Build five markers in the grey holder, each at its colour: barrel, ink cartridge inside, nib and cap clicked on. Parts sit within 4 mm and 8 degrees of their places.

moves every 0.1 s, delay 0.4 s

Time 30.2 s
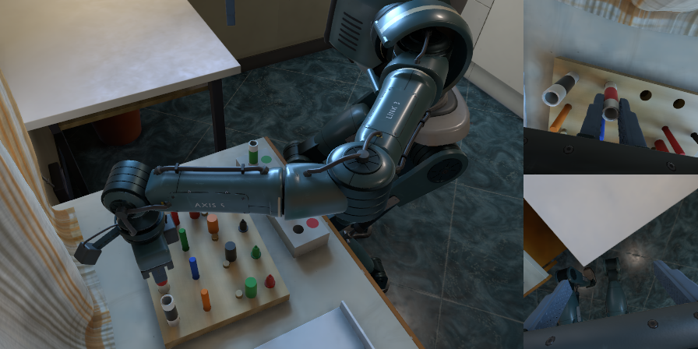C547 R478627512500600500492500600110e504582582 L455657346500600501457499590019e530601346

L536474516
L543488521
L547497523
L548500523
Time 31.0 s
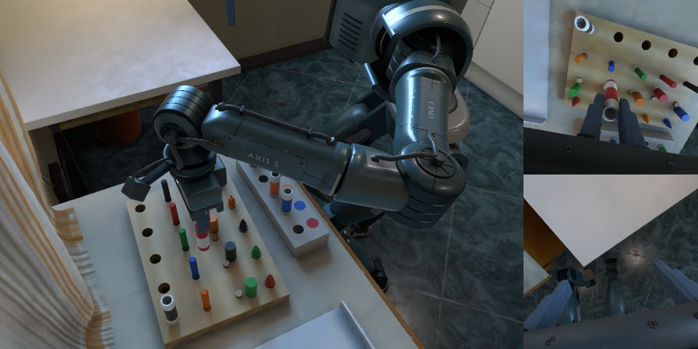C547 R478627512500600500492500600110e504582582 L479636357499600500458500591019e551596338

L546512522
L544515521
L537518518
Re500500500 L528519514e524505503
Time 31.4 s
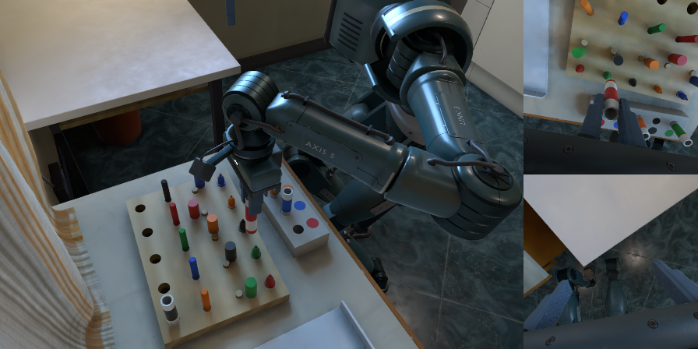C547 R478627512500600500492500600110e504582582 L499638367499600500457500591019e567598337

L516517508
L507512504
L503507501
hold
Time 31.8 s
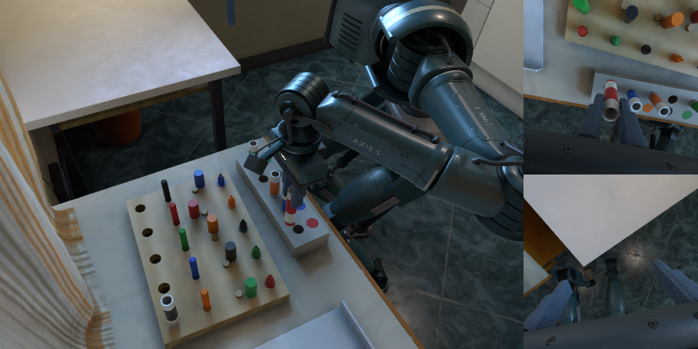C547 R478627512500600500492500600110e504582582 L515646374499600500457500590019e580600338

L500500500
hold
hold
L500504500
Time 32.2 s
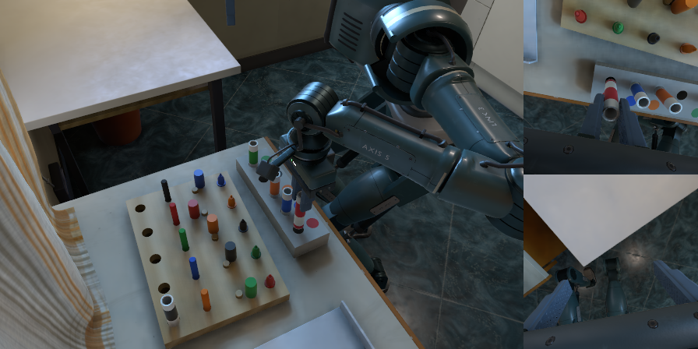C547 R478627512500600500492500600110e504582582 L517649375500600500457500590019e582600338

L500508500
L500510500
L501511500
L501515500
L500518500
L500515500
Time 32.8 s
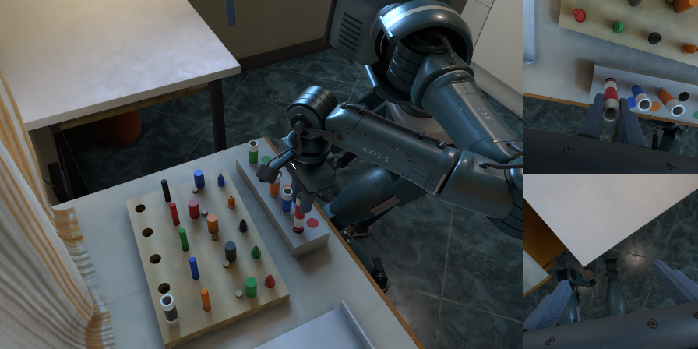C547 R478627512500600500492500600110e504582582 L517652375500600500457500591019e582600338

L500510500
L500505500
hold
hold
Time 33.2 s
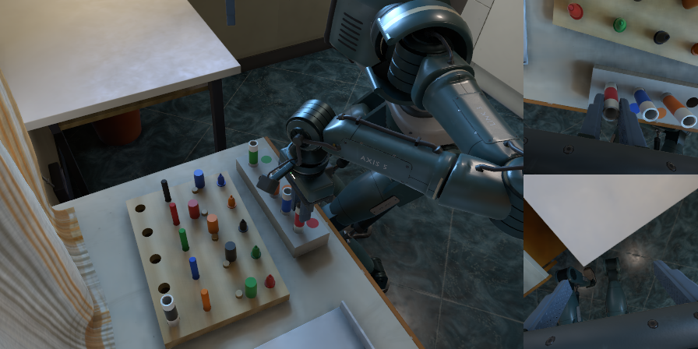C547 R478627512500600500492500600110e504582582 L517658375500600500458500591019e583600338

hold
L500500500500500500510
L500500500500500500509
hold
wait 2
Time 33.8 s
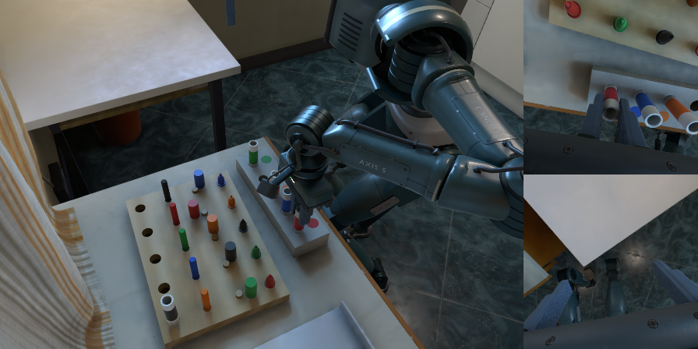C547 R478627512500600500492500600110e504582582 L517660375500600500457500591019e582600338

hold
L500492500
L499482499
L496475497
L492474494500500500504
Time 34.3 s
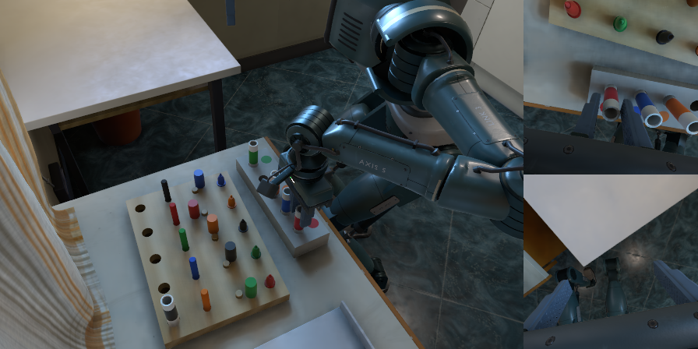C547 R478627512500600500492500600110e504582582 L517660375500600500457500591028e582600338

L479478484
L467484474
L459490467
L457494465
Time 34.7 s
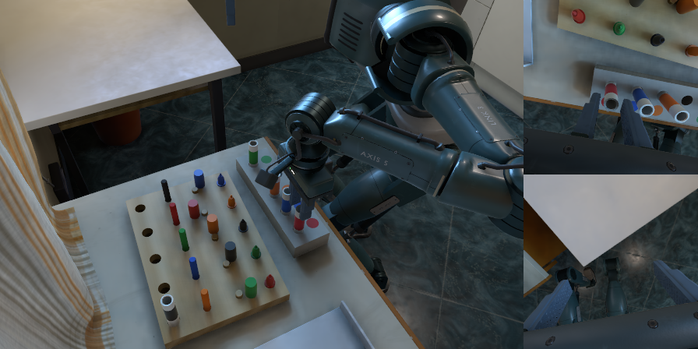C547 R478627512500600500492500600110e504582582 L515650374499600500457500590032e582600338

L456497465
L456499465
L456501464e465497503
Re499503500 L457502464e464495504
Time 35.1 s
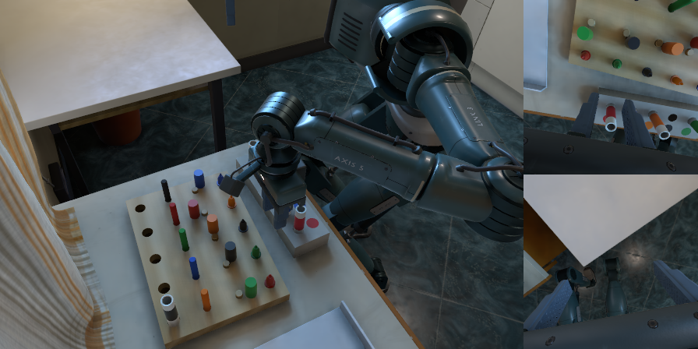C547 R478627512499600500492500600110e504582582 L499645361500600501458499591032e570599337

L456504463e461496506
L456505464e460498509
L461508468e462498511
L468510473
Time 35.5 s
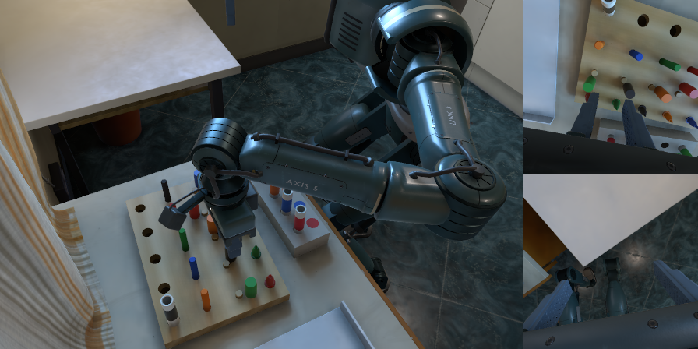C547 R478626512499600500492500600110e504582582 L481645346500600501458499591032e555598338

L478510481
L488509489
L496506495
hold
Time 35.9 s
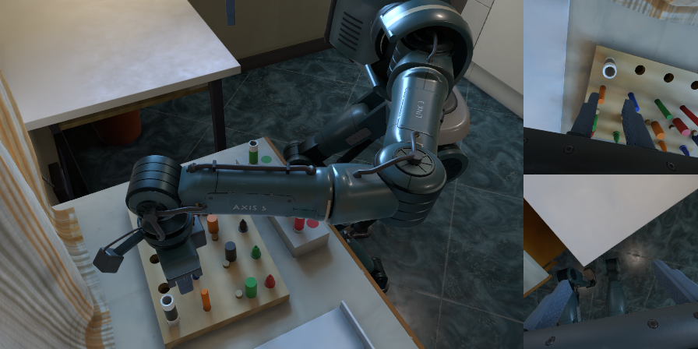C547 R478627512500600500492500600110e503583582 L464647333500600502458498591032e539597342

L500501500499500500500
L500500500
L499501500
L499508500
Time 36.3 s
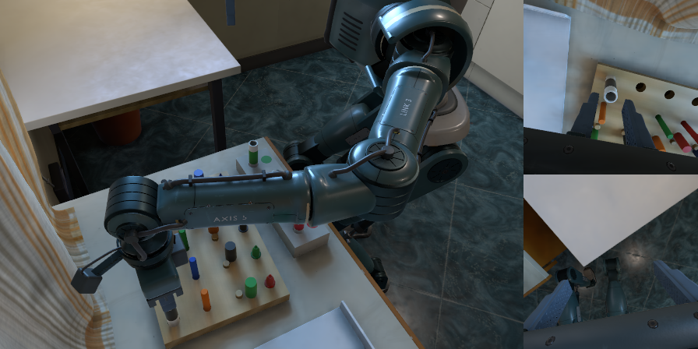C547 R478627512500600500492500600110e503583582 L461650330500600501458499591032e535598343

L500516500
L501520500
L500519500
L500515500
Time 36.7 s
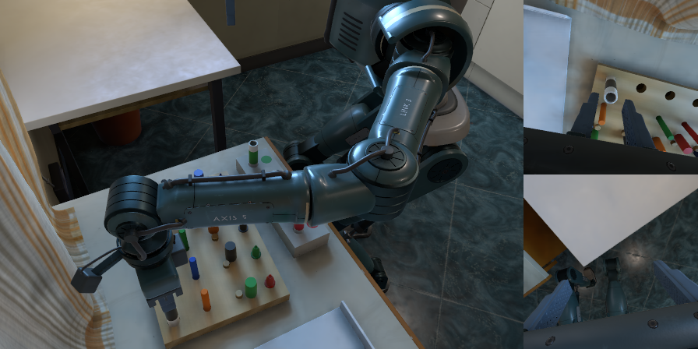C547 R478627512500600500492500600110e503583582 L461651330500600501458499591032e535598343

L500510500
L500505500
hold
hold
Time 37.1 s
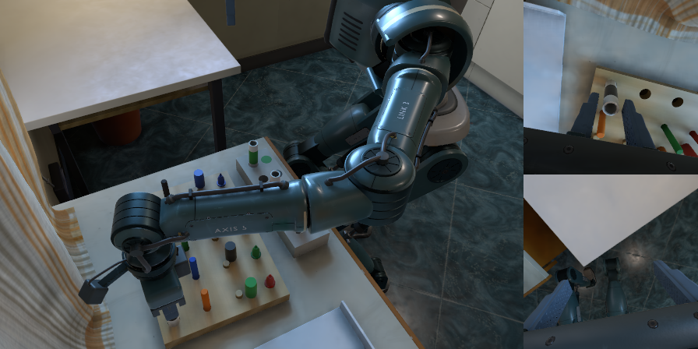C547 R478627512500600500492500600110e503583582 L461659330500600501457499590032e535601344

L500499500500500500483
hold
L500500500
hold
hold
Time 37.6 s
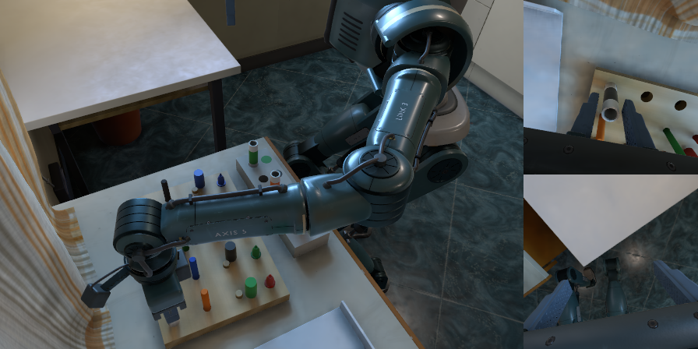C547 R478627512500600500492500600110e503583582 L461660330500600501457499590032e535601344

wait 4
L501501500
hold
hold
hold
L500492500
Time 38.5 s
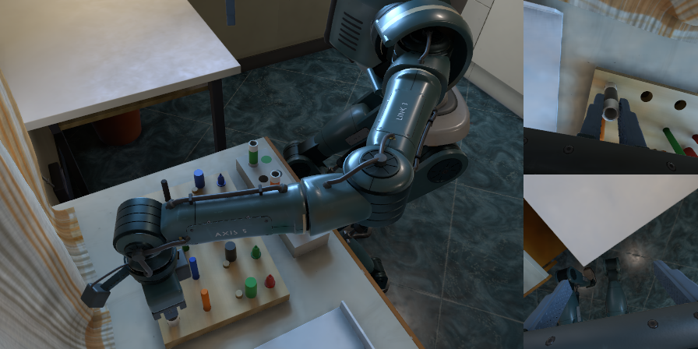C547 R478627512500600500492500600110e503583582 L461660330500600501457499590019e535601343

L500482500
L500466502
L502455506
L508454517
L514461530e515486495
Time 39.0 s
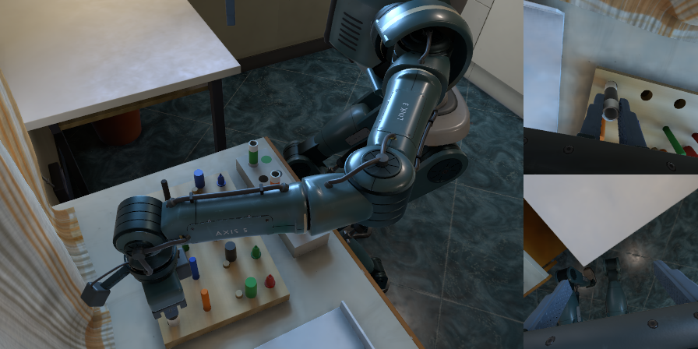C547 R478627512500600500492500600110e503583582 L461657330500600501457499591019e535600343

L520478541
L523491548
L525499550
L525500552
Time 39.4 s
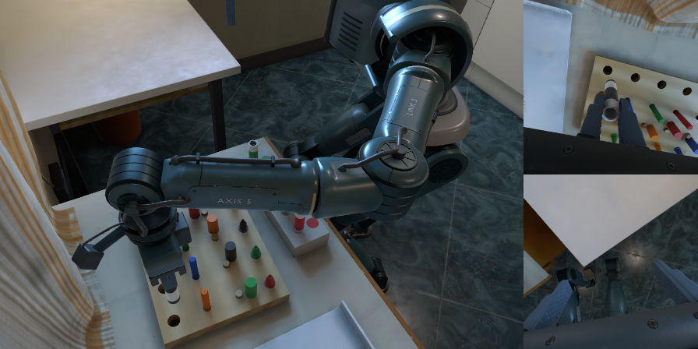C547 R478627512500600500492500600110e503583582 L464639337499600500458500591019e539595342

L525501552
L525501551
L525501551
L525501552
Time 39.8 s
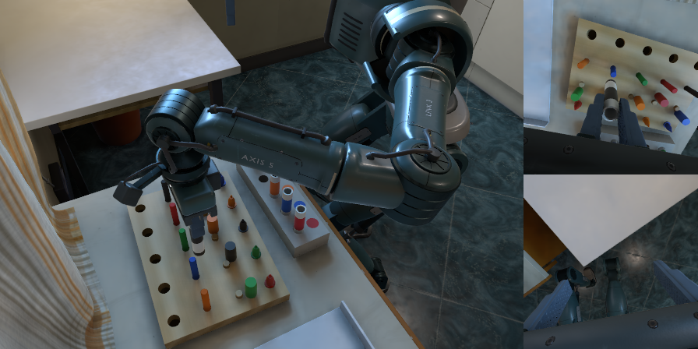C547 R478627512500600500492500600110e503583582 L475636358499600499458500591019e547595340

L525501552
L525502551e489496503
L525508551e486494504
L524514548
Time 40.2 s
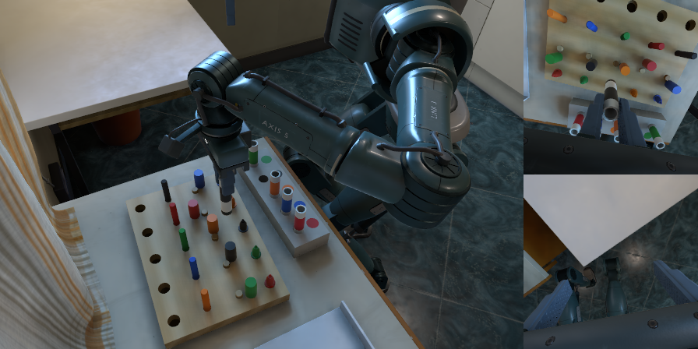C547 R478627512500600500492500600110e503583582 L485636379499600499457500591019e547595339

L519521539
L515525530
L509522517
L504515507
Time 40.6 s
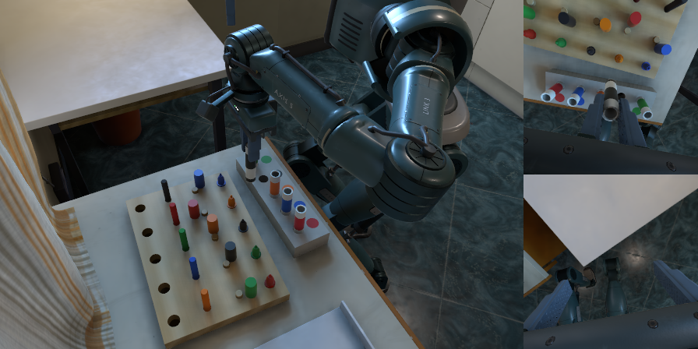C547 R478627512500600500492500600110e503583582 L496639400499600499457500591019e541594341

L501508502
L500503501
hold
hold
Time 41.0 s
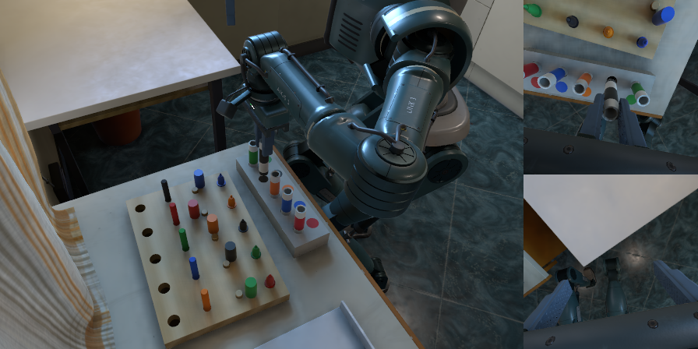C547 R478627512500600500492500600110e503583582 L500648409500600500457500590019e537596343

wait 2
L500504500
L499508500
L500510500
L500510500
L500514500
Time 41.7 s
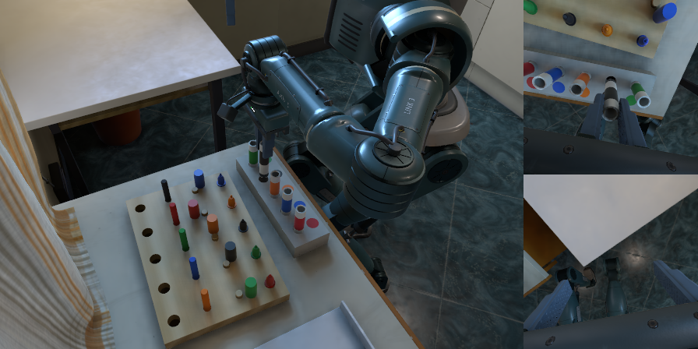C547 R478627512500600500492500600110e503583582 L500649409500600500458500591019e536596343

L500518500
L500516500
L500511500
L500505500
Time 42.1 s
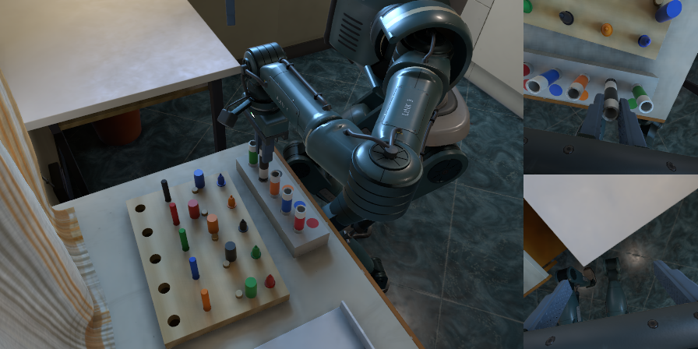C547 R478627512500600500492500600110e504583582 L499653409500600500458500591019e536598343

hold
hold
L500500500500500500510
L500500500500500500509
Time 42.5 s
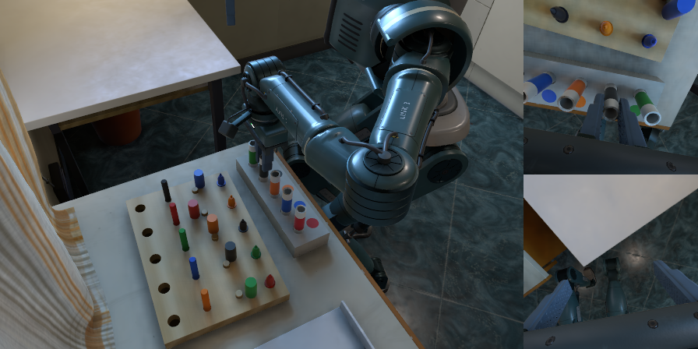C547 R478627512500600500492500600110e504583582 L499659409500600500457500591019e536600343

hold
hold
hold
hold
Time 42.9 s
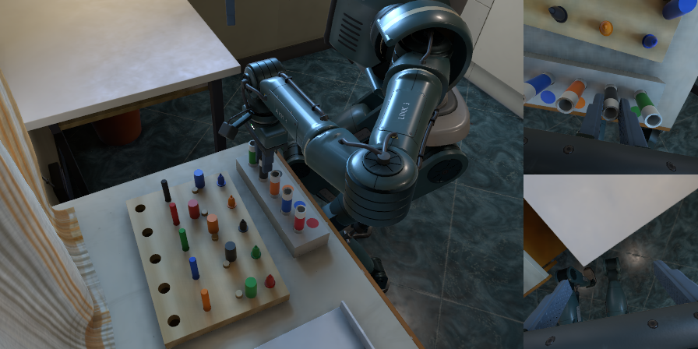C547 R478627512500600500492500600110e504583582 L499659409499600500457500590028e536600343

hold
L500492500
L500485500
L499479499
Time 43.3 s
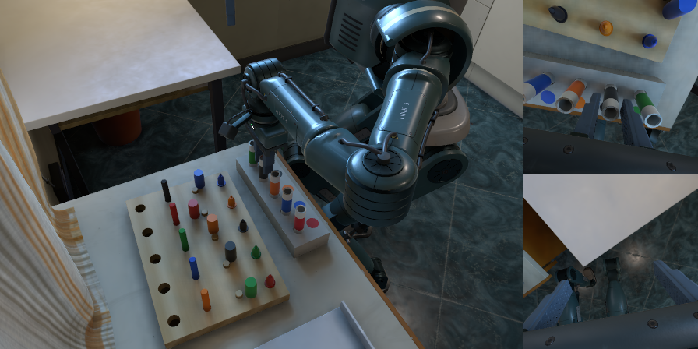C547 R478627512500600500492500600110e503583582 L499659409500600500457500590028e536600343

L496478497500500500497
L485481491
L472488484
L462494477e496496502
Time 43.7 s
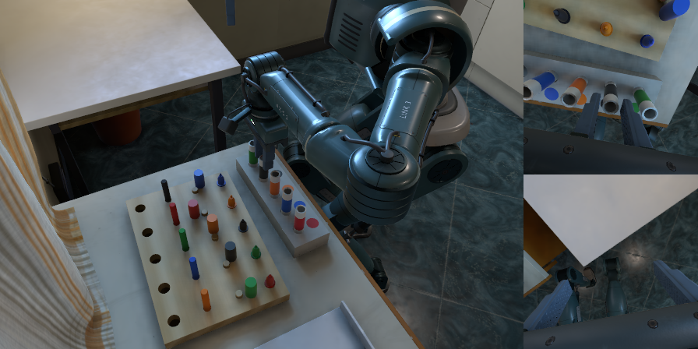C547 R478627512500600500492500600110e503583582 L499654409499600500458500591028e536598343

L457497474e493497503
L454499472e491497504
L454503472
L454505472
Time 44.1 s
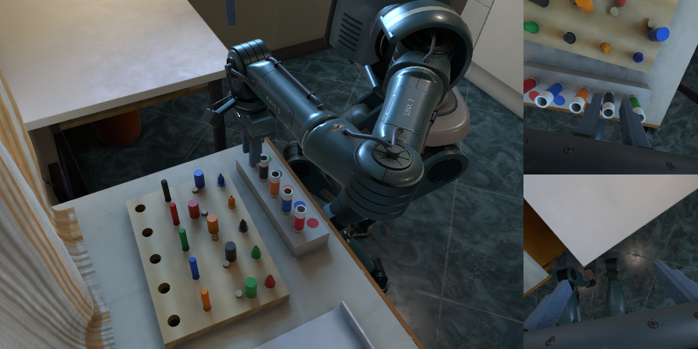C547 R478627512500600500492500600110e503583582 L489648402500600500457500591025e536596343

L456507473
L461509476
L468511480
L480511487
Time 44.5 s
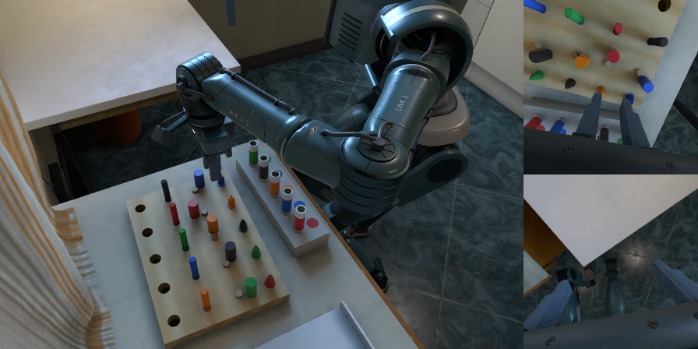C547 R478627512500600500492500600110e504583582 L470648391500600501457500591025e530596346

L489510494
L496506498
hold
L500500500
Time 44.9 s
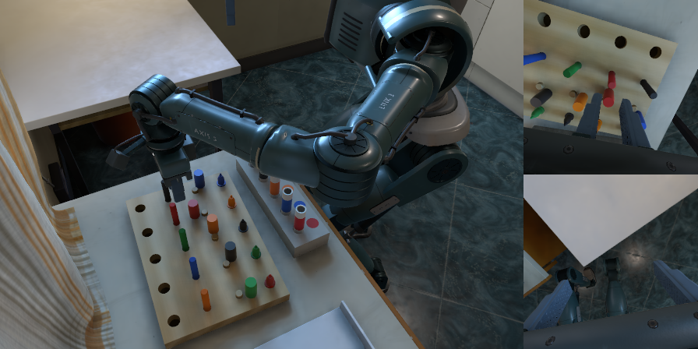C547 R478627512500600500492500600110e503583582 L456652382500600501457499590025e524598349

hold
L500501500
L500508500
L500514500
L500514500
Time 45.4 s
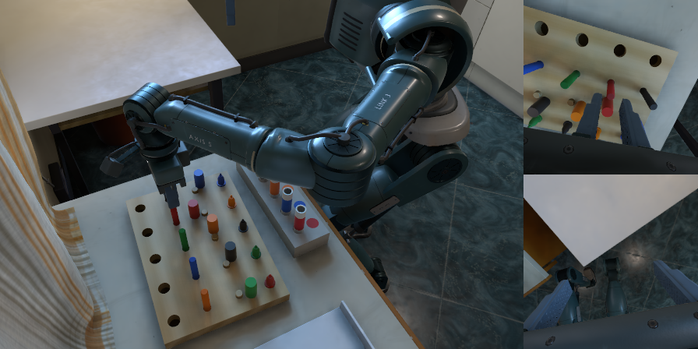C547 R478627512500600500492500600110e503583582 L455654382500600501457499590025e524599350

L500510500
hold
L500502500
hold
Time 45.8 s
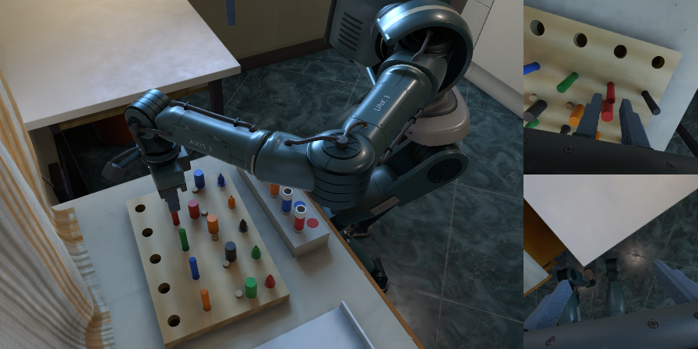C547 R478627512500600500492500600110e503583582 L455658382500600501457500590025e524600350

L500500500500500500484
hold
hold
hold
hold
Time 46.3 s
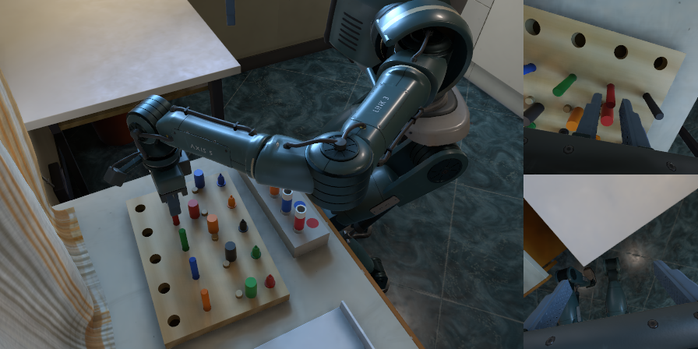C547 R478627512500600500492500600110e503583582 L455660382500600501457499590025e524601350

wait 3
L500493500
L500483500
L501469500e501485500
L504458500
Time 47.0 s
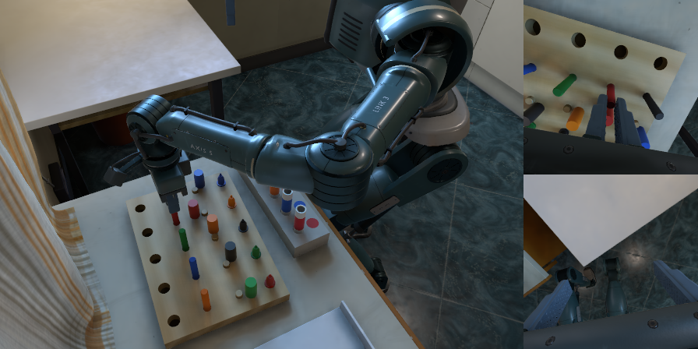C547 R478627512500600500492500600110e503583582 L455660382500600501457499590012e524601350

L516455498
L528460497
L539469496
L545476495
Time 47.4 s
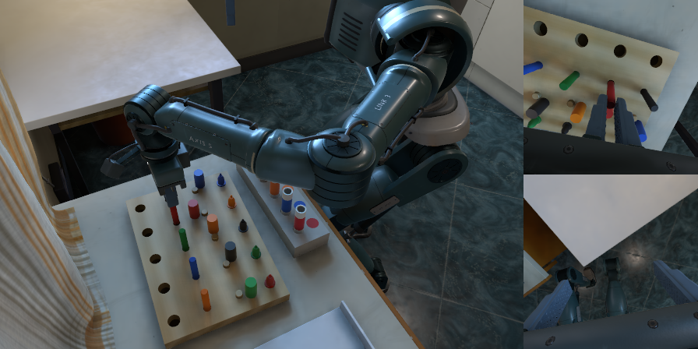C547 R478627512500600500492500600110e504583582 L456650382500600500457499591011e524596349

L550484495
L552490495
L552496495
L553499495
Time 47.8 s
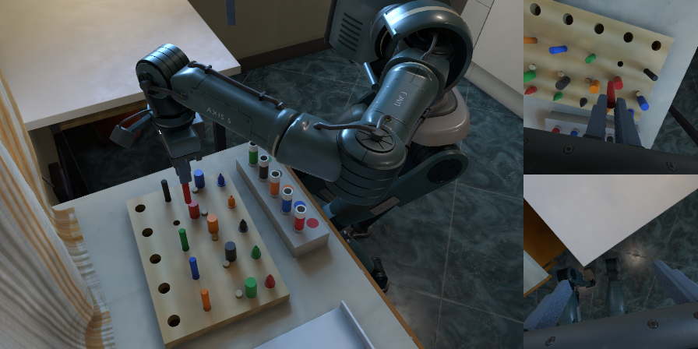C547 R478627512500600500492500600110e503583582 L469635380499600500458500591011e536593343

L553501495
L551501495
L545502496
L538503496
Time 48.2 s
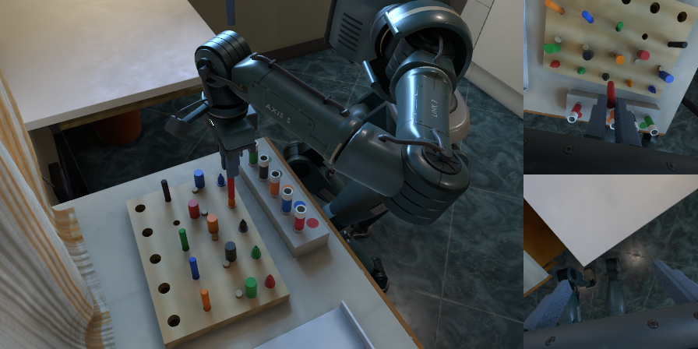C547 R478627512500600500492500600110e504583582 L491631378499600500458500591011e555595338

L527503497
L516502498
L507502500
hold
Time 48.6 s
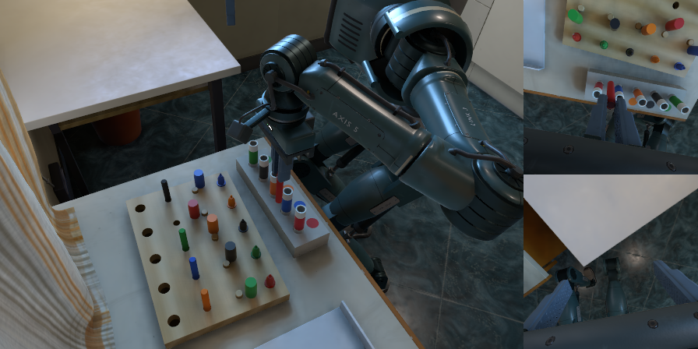C547 R478627512500600500492500600110e503583582 L511632376499600499458500591011e574599337

hold
hold
L501504500
L501508499
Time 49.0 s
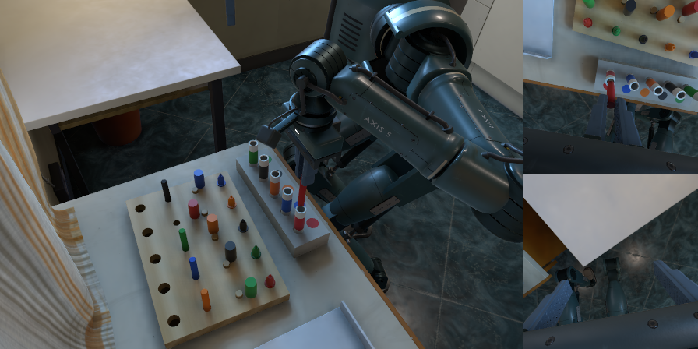C547 R478627512500600500492500600110e503583582 L517632375499600499457500591011e578600338

L501510499
L500511500
L500519500
L500527500
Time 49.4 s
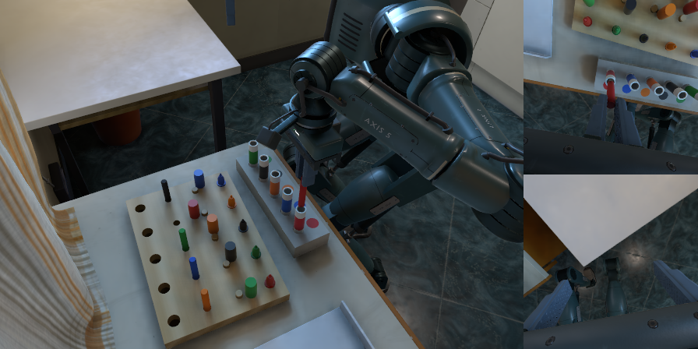C547 R478627512500600500492500600110e504583582 L517634375500600500458500591011e579600338

L500531500e508503502
L500531500e507503502
L500523500e504503501
L500515500e502500500
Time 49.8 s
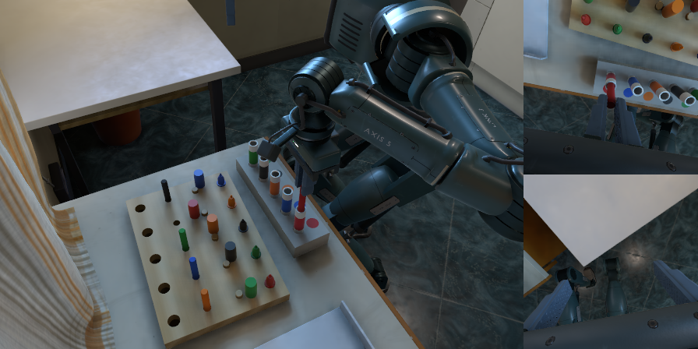C547 R478627512500600500492500600110e503583582 L517642375500600500457500590011e581600338

L500507500
hold
L500500500
hold
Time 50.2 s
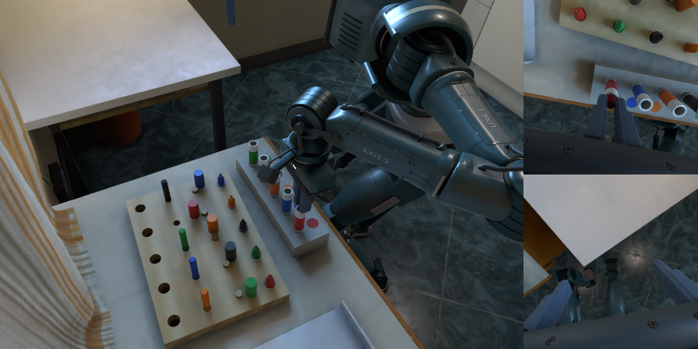C547 R478627512500600500492500600110e503583582 L517652375500600500457500590011e583601338

L500500500500500500508
hold
hold
hold
hold
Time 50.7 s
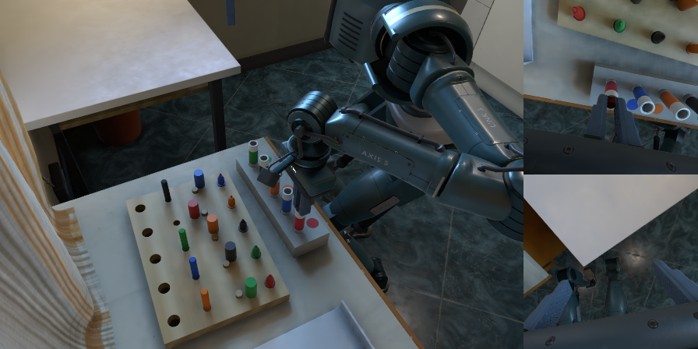C547 R478627512500600500492500600110e503583582 L517653375500600499457500590013e583601339

hold
L495495498500500500505
L488491494
L476490488
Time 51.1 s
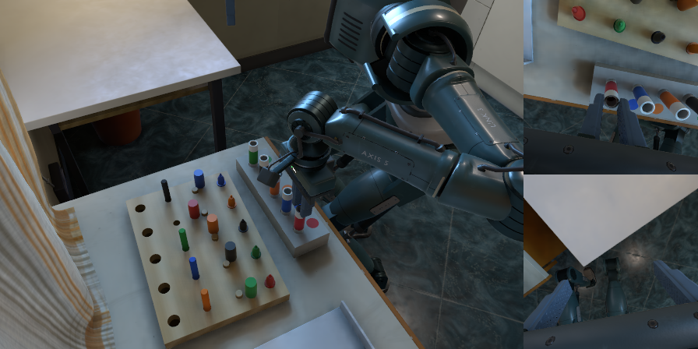C547 R478627512500600500492500600110e503583582 L517653375500600499457500590019e583601339

L464490482
L457493479
L454496477
L453499477
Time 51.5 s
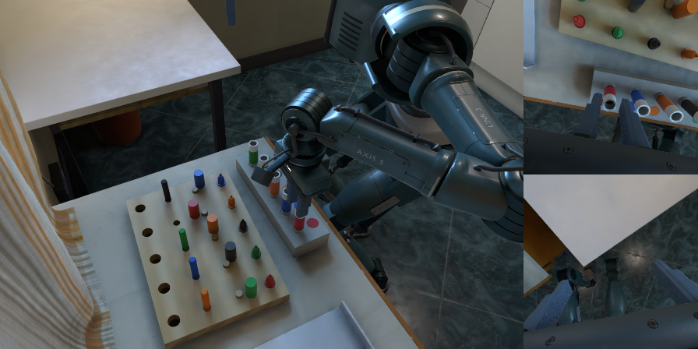C547 R478627512499600500492500600110e503583582 L512650372500600500457500591024e578601338

L452501477
L453504477500500501500
L455507477e466496506
L461509480e469496507
